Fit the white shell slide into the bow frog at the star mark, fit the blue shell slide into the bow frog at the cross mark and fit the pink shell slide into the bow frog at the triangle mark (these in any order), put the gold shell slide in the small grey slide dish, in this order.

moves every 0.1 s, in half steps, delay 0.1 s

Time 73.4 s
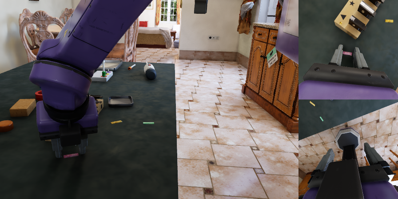C519 R536501437500600500522500598094e579437508 L462566366483587547594500534034e527463311

L501504502500500500491
hold
hold
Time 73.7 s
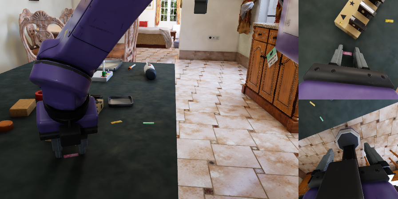C519 R536501437500600500522500598094e579437508 L462566366483587547594500534028e527462311

L500504500
L500504500499500498497
L500504500492500496500
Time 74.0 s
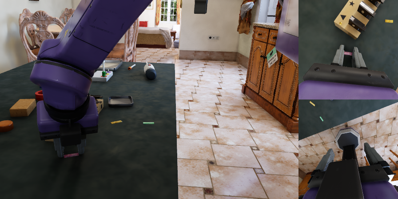C519 R536501437500600500522500598094e579437508 L462566366483587547594500534027e527462311

L501502502487500494500
L503482508495504497500
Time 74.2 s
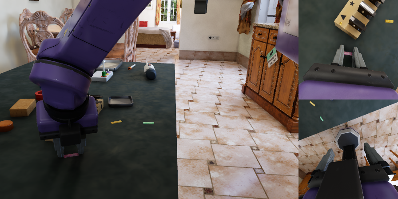C519 R536501437500600500522500598094e579437508 L462566366483587546594500534027e527462312

L505460515507510502500
L510440537510526505500
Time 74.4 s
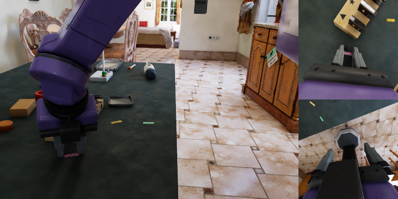C519 R535501437500600500522500598094e579437508 L463566366485589543594499534027e526460315

L519440555505540503500
L521450569500546500500
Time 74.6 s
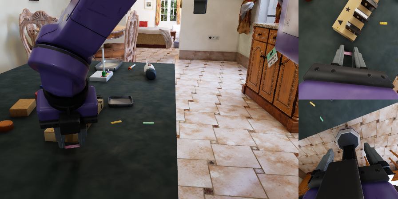C519 R535501437500600500522500598094e579437508 L463561369486587547596500528027e528459313

L520464571499546498500
L519480561499542498500
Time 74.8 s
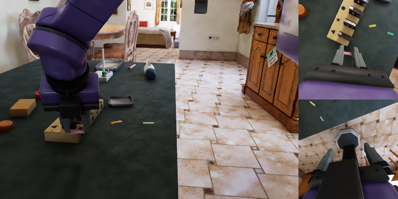C519 R536501437500600500522500598094e579437508 L465556374493587549599500514027e528457315

L514494548500534500500e484516520
L507506527500520500500
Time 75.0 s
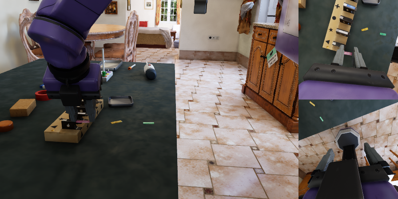C519 R535501437500600500522500598094e579437508 L467554381500587549600500500027e526458318

L500514513
L497512503
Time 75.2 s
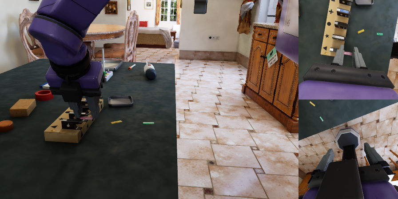C519 R535501437500600500522500598094e579437508 L468554384504587549600500492027e525459319

hold
hold
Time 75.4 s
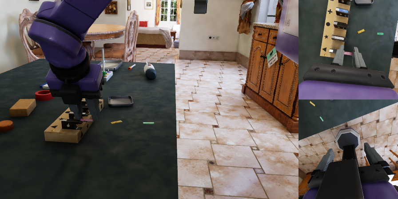C519 R535501437500600500522500598094e579437508 L468555384505587549600500492027e524460320

hold
L500504500500502500500
L500506500
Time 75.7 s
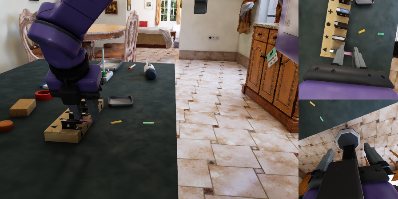C519 R535501437500600500522500598094e579437508 L468555384504587549600500492027e524461320

L500506500
L498504501
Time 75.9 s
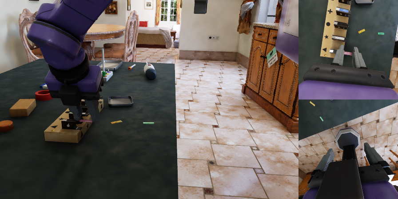C519 R535501437500600500522500598094e579437508 L467556384505587549600500491027e524461320

hold
L496500501
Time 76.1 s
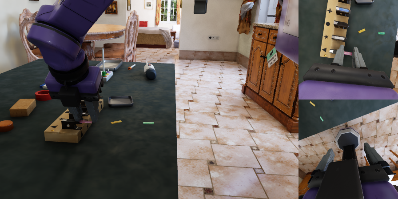C519 R535501437500600500522500598094e579437508 L467556384505587549600500491027e523461320

L494500500
L494500500
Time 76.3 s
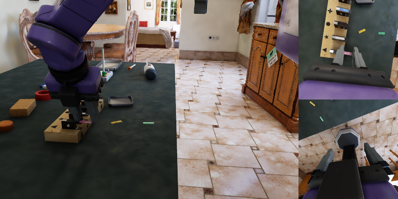C519 R536501437500600500522500598094e579437508 L467556384505587549600500491027e523461320

hold
hold
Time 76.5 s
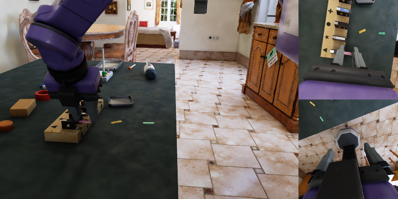C519 R536501437500600500522500598094e579437508 L467556384505587549600499490027e523462320

hold
L500500500
L504500499
L504498499
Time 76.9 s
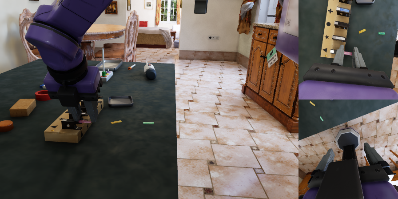C519 R536501437500600500522500598094e579437508 L467556384505587549600499491027e523462320

L504498499
hold
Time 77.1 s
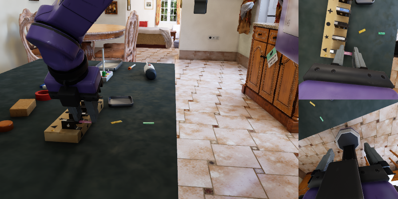C519 R535501437500600500522500598094e579437508 L467556384505587549600500491027e523461320

hold
hold
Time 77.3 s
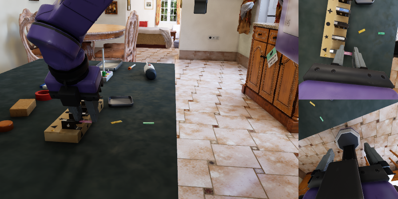C519 R535501437500600500522500598094e579437508 L467556384505587549600500491027e524461320

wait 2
L500502500
hold
L498502501
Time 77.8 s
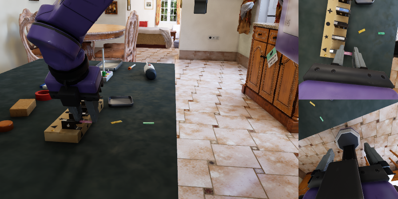C519 R535501437500600500522500598094e579437508 L467556384505587549600500491027e524461320

L496500499
L494500500
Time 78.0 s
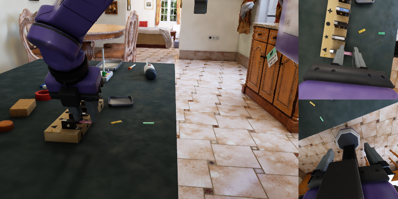C519 R535501437500600500522500598094e579437508 L467556384505587549600500491027e523461320

L494500500
hold
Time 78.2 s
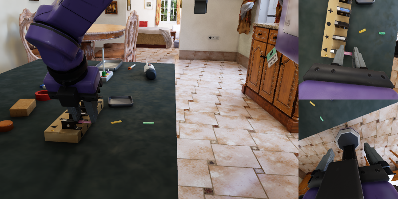C519 R535501437500600500522500598094e579437508 L467556384505587549600500491027e523462320

L498500501
hold
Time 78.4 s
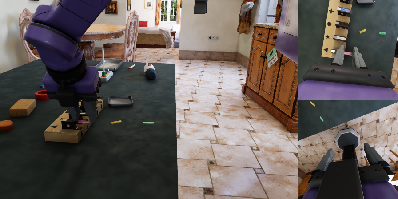C519 R535501437500600500522500598094e579437508 L466556384505587549600500491027e523462321

hold
L494500500
L488500502
L485500501
